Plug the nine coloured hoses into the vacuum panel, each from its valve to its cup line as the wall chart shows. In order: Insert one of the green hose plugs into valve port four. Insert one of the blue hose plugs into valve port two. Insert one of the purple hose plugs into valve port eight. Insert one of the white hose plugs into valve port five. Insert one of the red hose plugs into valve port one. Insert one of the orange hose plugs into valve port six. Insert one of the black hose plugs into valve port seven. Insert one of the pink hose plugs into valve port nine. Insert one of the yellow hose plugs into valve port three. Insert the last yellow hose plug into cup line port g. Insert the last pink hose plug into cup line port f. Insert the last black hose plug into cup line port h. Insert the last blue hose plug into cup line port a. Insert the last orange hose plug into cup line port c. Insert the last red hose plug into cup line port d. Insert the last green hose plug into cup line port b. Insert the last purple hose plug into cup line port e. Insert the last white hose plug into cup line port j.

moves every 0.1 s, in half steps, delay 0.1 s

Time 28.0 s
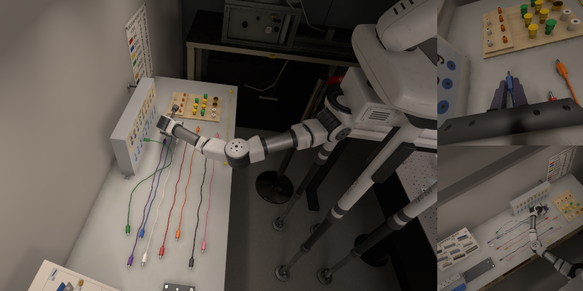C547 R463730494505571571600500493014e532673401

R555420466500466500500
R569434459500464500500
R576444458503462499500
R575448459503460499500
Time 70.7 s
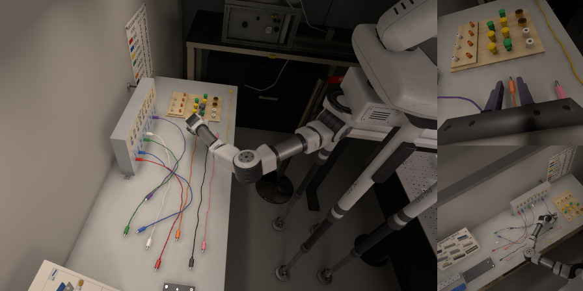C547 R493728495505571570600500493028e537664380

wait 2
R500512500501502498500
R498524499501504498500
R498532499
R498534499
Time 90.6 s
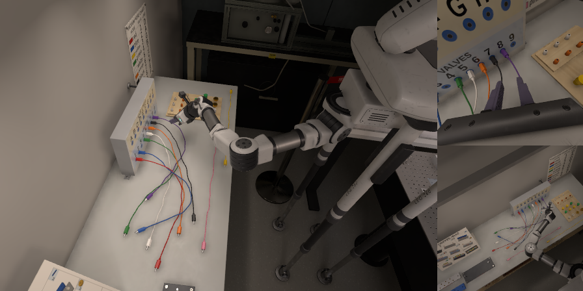C547 R464715488440571537552500585028e533655385

R554506496501540498500e519474458
R555506497501540498500e516466467
R555510497501540498500
R554506496500542500500
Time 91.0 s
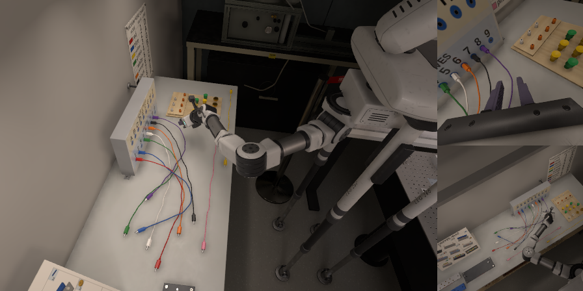C547 R477717487454571554576500565028e538649375

R554508496500542500500
R555506497500540500500
R555506497499540497500e507468494
R557508498499540497500
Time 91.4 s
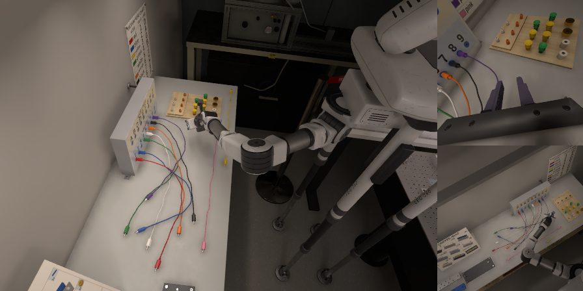C547 R487718487469570564590500543028e539641373

R559508498500540500500
R566508497500542500500
R571508497500542500500
R577512497501538498500
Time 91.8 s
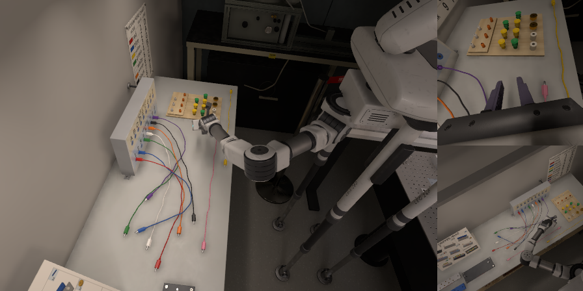C547 R499720486489571570599500516028e542647368

R583520497501534498500
R574530498500524500500
R551538497500512500500
R529534499
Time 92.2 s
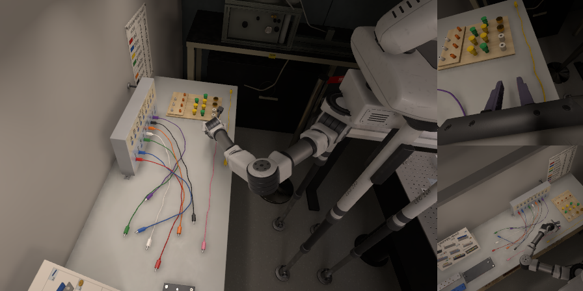C547 R515724485505571571600500493028e546656364

hold
R502504501
R500500500
hold
hold
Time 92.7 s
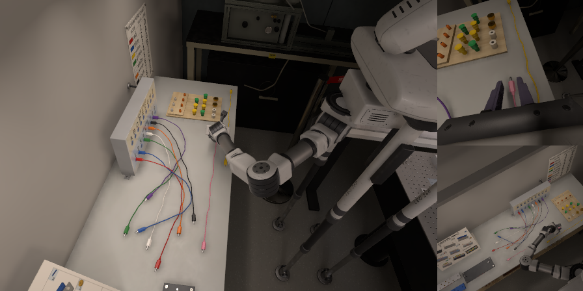C547 R519728485507571570600500491028e546658364

hold
R498512499
R498524499
R500534500500502500500
R501536498
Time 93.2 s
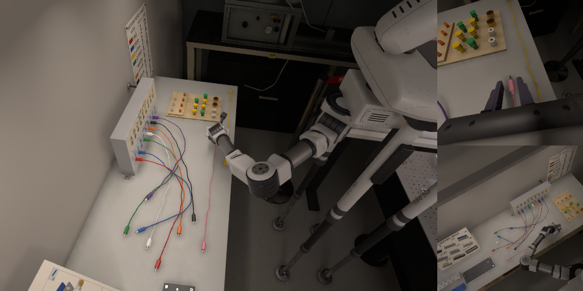C547 R518732485507571570600500490028e546660364

R499528497
R500518500
R500510500
R500504500
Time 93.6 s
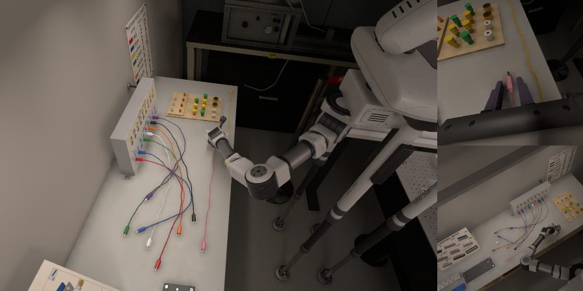C547 R518736485507571570600500490028e546663365

hold
R500498500500500500471
hold
R500500500
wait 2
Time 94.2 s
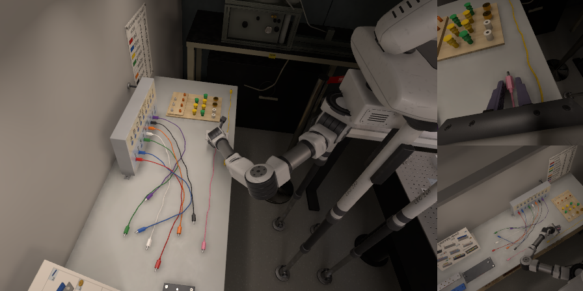C547 R518736485507571570600500490016e546663365

hold
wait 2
R494476500500498500500
R482450501500492500500
R463442506500480500500
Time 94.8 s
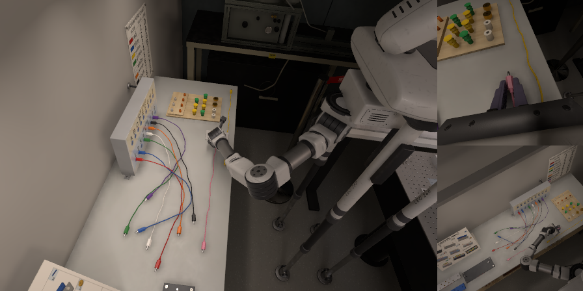C547 R518735485507571571600500491014e546662364

R448450515500468500500
R437466522500462500500
R436476524499460502500
R441482523499460502500e474438543
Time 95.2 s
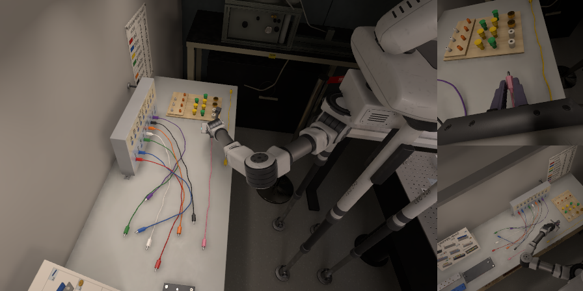C547 R507725488491571570599500514014e541644371

R445484523500460500500e484488528
R446488521500460500500
R446490521502458501500
R447484519502458501500
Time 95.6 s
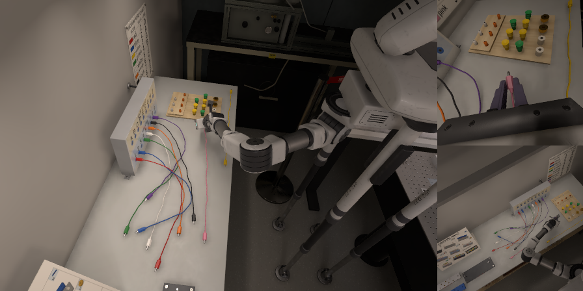C547 R495722493472571564591500540014e538648375

R449488518502458501500
R449488520500458500500
R450490521500458500500
R450490521499460502500
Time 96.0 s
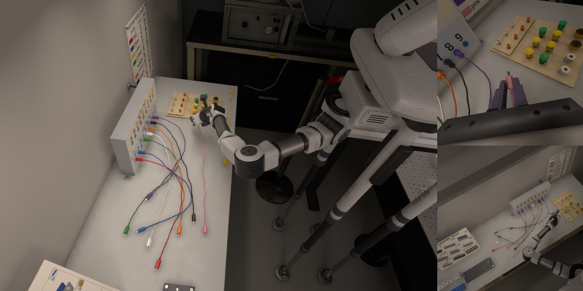C547 R486719496456571555578500563014e536657379

R450488521499460502500e480516554
R449488520500460500500
R448488522500460500500
R445490523499460502500
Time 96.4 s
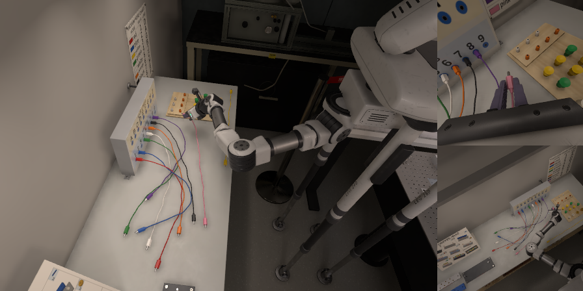C547 R475716501442571540557500582014e532661390

R443490524499460502500
R438494524500460500500
R434500523500460500500
R431520521499464502500
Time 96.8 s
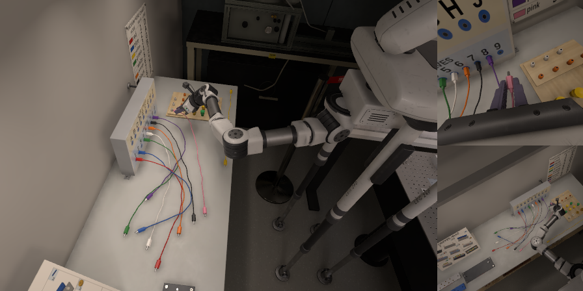C547 R463715505433571522531500595014e528663406

R432540518499472502500
R443544511499484502500
R457534504
R473518502500500500500
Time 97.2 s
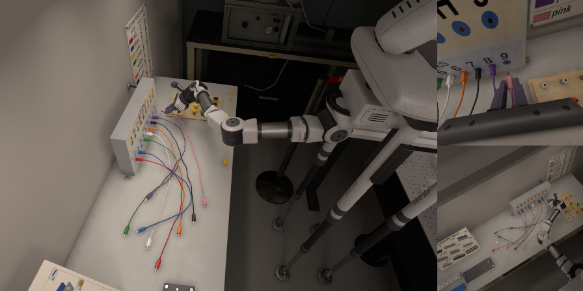C547 R450721509430571507510500599014e527666423

R487508501
hold
hold
hold
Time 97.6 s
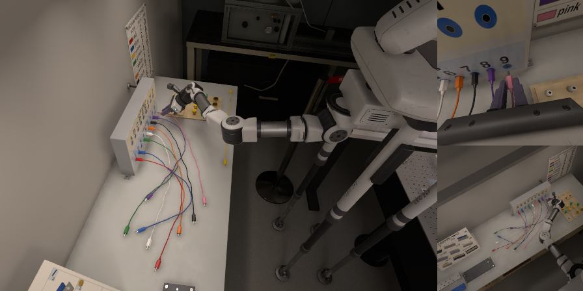C547 R446724509430571507510500599014e528668425

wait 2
R493498501
R484498502
R482498501
R482500501
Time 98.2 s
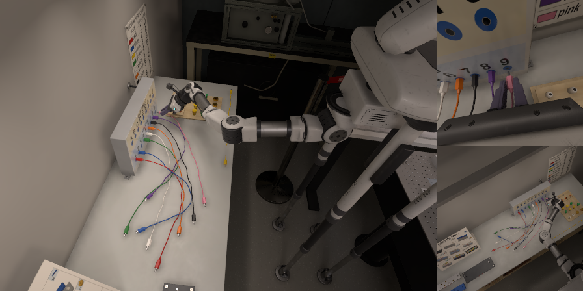C547 R444724510430571507510500599014e528667426

R482498501
R480500502
R477500504
R475500503501500503500
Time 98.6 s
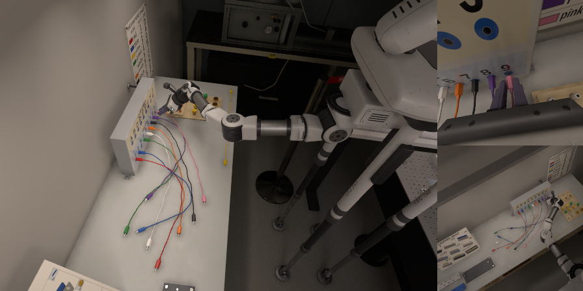C547 R441723510430571507510500599014e528667429

R478500502
R480500502
hold
R487500501
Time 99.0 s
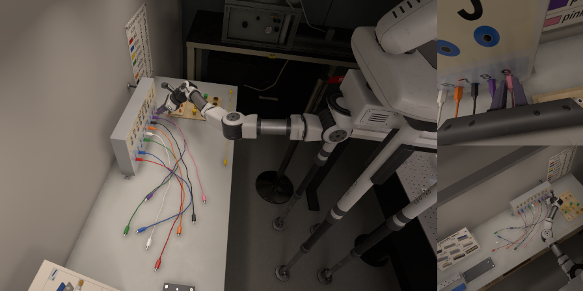C547 R439723510431572507510500600014e528667431

R494500500
R503500499
R504500500
hold
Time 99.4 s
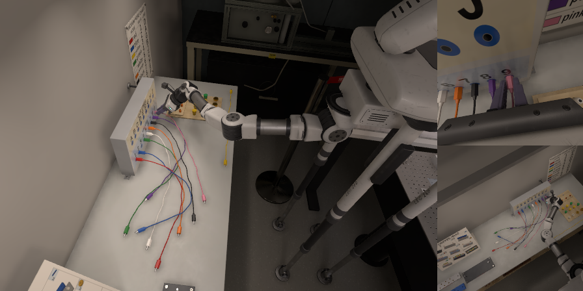C547 R439724510430571507510500599014e528667430

hold
R500498500
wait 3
R502500501500500500510
hold
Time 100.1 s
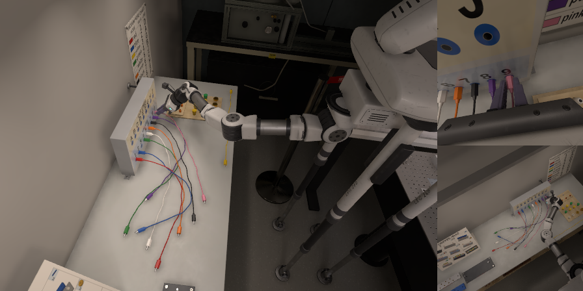C547 R440724510429570507510500599014e528667430

hold
hold
R501498498
R513484495
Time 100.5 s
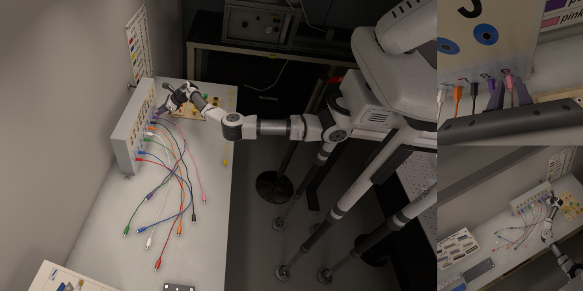C547 R440723510429570507510500599024e528667430

R530466491500498500512
R555458477500492500500
R572460461500486500500
R584476444500478500500
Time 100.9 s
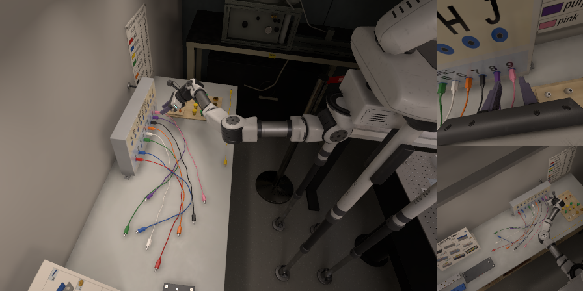C547 R448717507429570505507500600036e527665424

R588494432498472499500
R590508429498468499500
R589510426500464500500
R589510426500462500500e502490468
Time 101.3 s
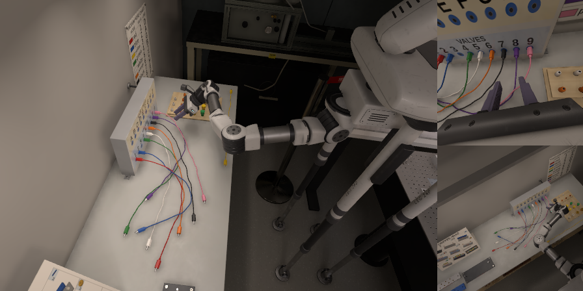C547 R466715493429570491487500599036e528665411

R589510424499460497500e496456479
R589510424498460499500e493432486
R589510424498460499500e494430493
R589508424500460500500
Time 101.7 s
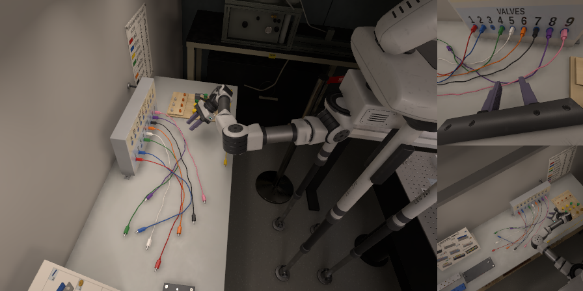C547 R485718478434570473461499592036e527659405

R589508424501460498500e501434498
R589512424499462497500e500418506
R588508424498462499500e502418512
R592510423499466497500e505446498
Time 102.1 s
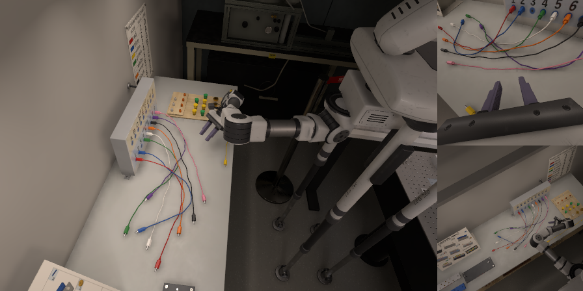C547 R503719462444570457439500579036e527645404

R589508424501470498500e507456492
R586516427500476500500e506482481
R580522431498484499500
R562532450499492497500
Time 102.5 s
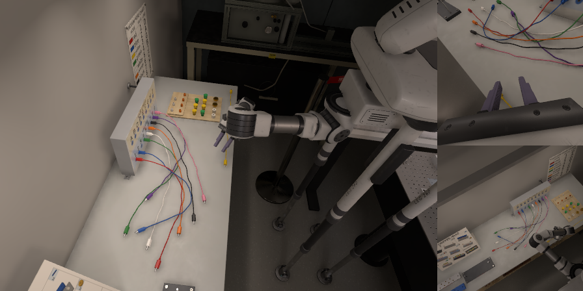C547 R521722447452570447425499566036e528636402

R536536470
R516528487
R506514496
hold
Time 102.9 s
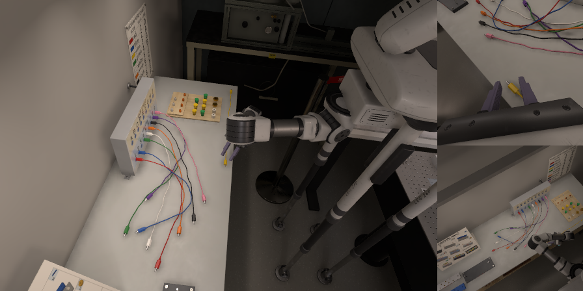C547 R528728441454571446424500565036e529641399

hold
hold
R499512502
R499526502
R499536502
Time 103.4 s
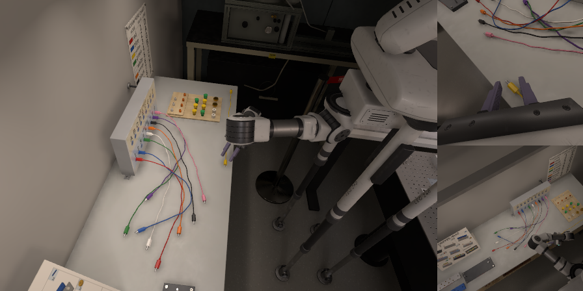C547 R528730441455571446424500565036e528641399

R500536500
R500528500
R500518500
R500510500
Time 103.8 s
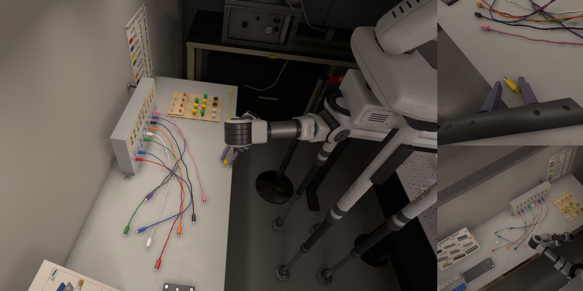C547 R528736441455571446424500564036e528646401

hold
hold
R500500500500500500463
hold
hold
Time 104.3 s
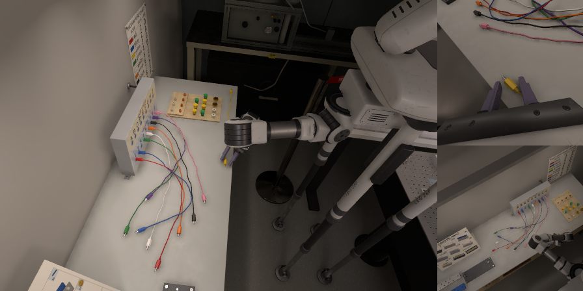C547 R528737441455571446424500564036e528647401

hold
hold
hold
hold
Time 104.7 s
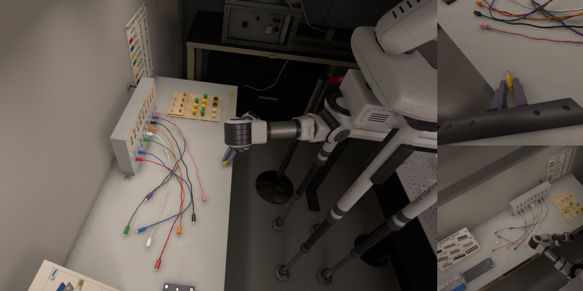C547 R528737441455571446424500564014e528647401

hold
R498476499
R494448498
R482422491
R469412481
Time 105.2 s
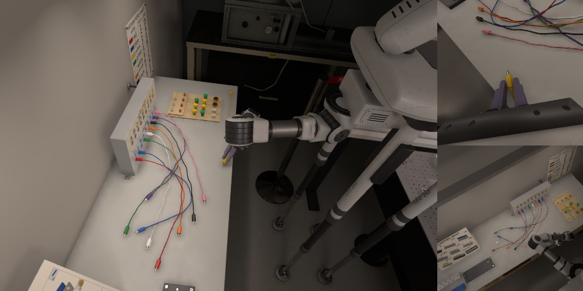C547 R526728441454571446424500565014e529640398

R447414472
R431424463
R422432457
R423434455
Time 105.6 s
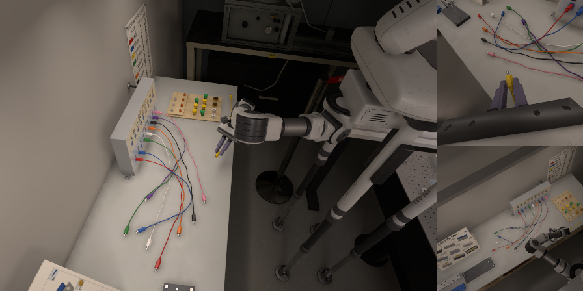C547 R515713435455571446424500564014e534628389

R421436455500506500500
R420440452500512500500e544476436
R418448447499522502500e549494423
R418458441499528502500e554512412
